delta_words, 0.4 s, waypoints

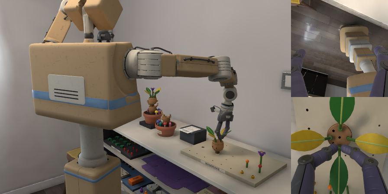R 383 452 1174, -8 99 13, 79 -2 61, 4, tips 0 -10 146, 0 10 146. L -243 60 1463, 0 100 0, 86 0 -51, 126, tips 0 75 146, 0 -74 147. Base. Camera 565, 0 20 98, 100 1 0

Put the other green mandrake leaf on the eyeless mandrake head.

R down 4 close 4t500505498i500491496 L near 1 tipaway 0 B500500500
